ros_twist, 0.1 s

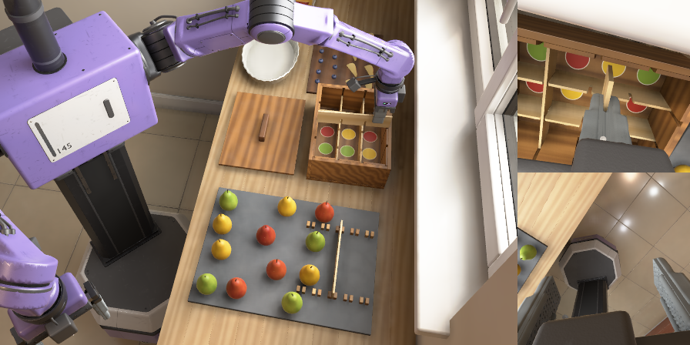R 553 -207 400, 0 0 -100, 0 -100 0, 94. L 404 663 152, 0 0 -100, 74 -68 0, 3. Base. Camera 929 -111 1205, -45 33 -83, 60 80 -1

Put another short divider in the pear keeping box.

right_twist: {linear: {x: 0.000, y: 0.000, z: 0.000}, angular: {x: 0.00, y: 0.00, z: 0.00}}
right_gripper: {position: 0.094}
left_twist: {linear: {x: 0.000, y: 0.000, z: 0.000}, angular: {x: 0.00, y: 0.00, z: 0.00}}
left_gripper: {position: 0.000}
cmd_vel: {linear: {x: 0.000, y: 0.000}, angular: {z: 0.00}}
